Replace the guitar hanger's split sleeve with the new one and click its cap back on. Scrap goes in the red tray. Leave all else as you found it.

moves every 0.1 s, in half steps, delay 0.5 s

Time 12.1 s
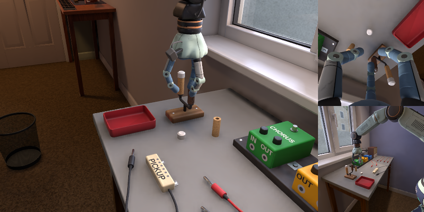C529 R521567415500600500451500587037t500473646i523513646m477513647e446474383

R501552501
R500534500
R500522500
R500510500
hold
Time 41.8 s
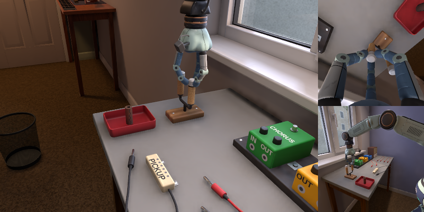C529 R525571426500600495451504587017t500485646i515509646m485509646e450486391

Rt500491500i506504500m493503500
Ri504502500
hold
hold
hold
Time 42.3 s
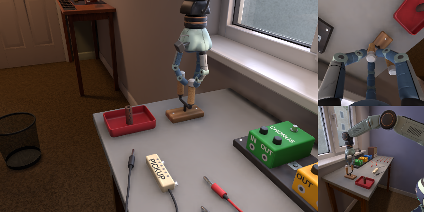C529 R525571426500600495451504587030t500477647i520512646m480512646e450486391

R501492501503500500500
R501482501506500500500
R500478503506500500500
R500480503506500500500
R499488501
hold
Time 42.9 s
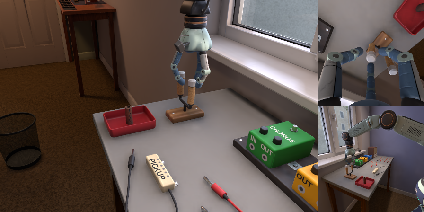C529 R526570426500600496451504587040t500472647i524514646m476514646e450486390

hold
hold
Rt500505500i496498500m503498500
hold
Rt500505500i496498500m503498500
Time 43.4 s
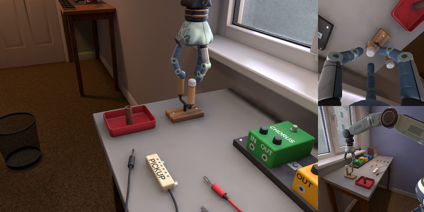C529 R525566426500600500451500587040t500472647i524514646m476514646e449483389

Rt500505500i496497500m504499500
Rt500505500i496497500m504499500
Rt500505500i496497500m503498500
Rt500505500i496498500m503498500
Rt500505500i496498500m503498500
Rt500505500i496498500m503498500
Rt500505500i496498500m503498500
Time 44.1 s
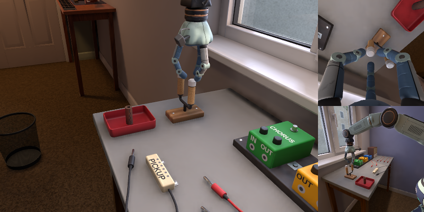C529 R525566426500600500451500587029t500479647i519511646m479512646e449483389

Rt500505500i496497500m503498500
Rt500505500i496497500m504498500
Rt500505500i496497500m499501500
Rt500504500i495498500
Rt500503500i495497500
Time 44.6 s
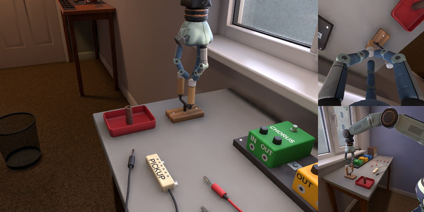C529 R525566426500600500451500587016t500487647i513508647m484509646e449483389

Rt500504498i495497497m504497499
R501502501i495497496m506496498
R501508501t500504497i495497496
R501516501t500504498
R500526500i496496498
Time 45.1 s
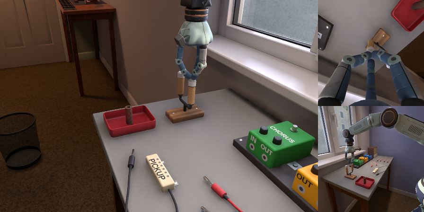C529 R525566426500600500451500587006t500494647i508505648m485509646e449483389

R500536500t500513493i484489489m513493492
R500544500t500522485i472482477m525486481
R500546500t500527480i468479469m529483474
Ri469479471m527483476
Rt500525482
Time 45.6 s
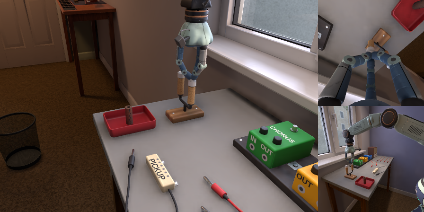C529 R526567426501600500451500587000t500495646i506505646m490506645e449484389

R498544504
Rt500498502i501496502m498500503
R498540504
R500530503
R500516503t500499502m503498501
R501494501i500497501
R501470501t500483501i513505501m492505500
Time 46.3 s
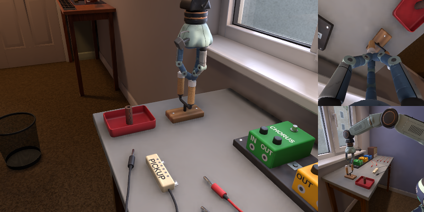C529 R526568426502600500451501587000t500498644i504506644m493505643e449484389

R501446501t500478500i518508500m485509499
R500434500t500491500i508503500m494503500
R499434499t500488500i511506500m489506500
R499444499t500485500i514508500m486508500
R500464500
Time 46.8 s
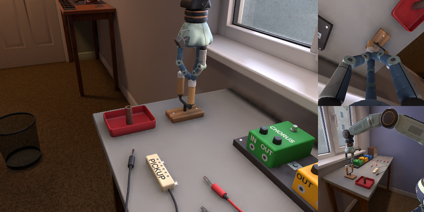C529 R526566427500600500451500587001t500494647i507506647m491505647e449484389

R500480500
R500494500
hold
hold
hold
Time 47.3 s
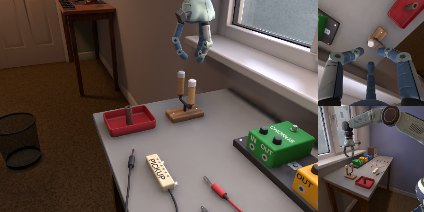C529 R526550426500600500451500587048t500467647i527515647m473516647e447480388

hold
hold
hold
hold
hold
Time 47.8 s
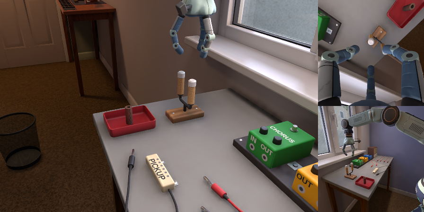C529 R526548426500600500451500587059t500463647i533519647m467519647e447480388

hold
hold
hold
hold
hold
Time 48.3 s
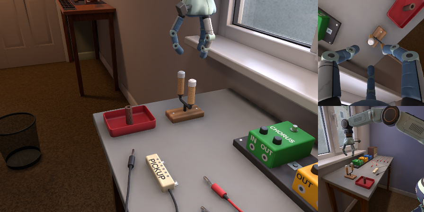C529 R526548426500600500451500587059t500463647i533519647m467519647e447480388

done
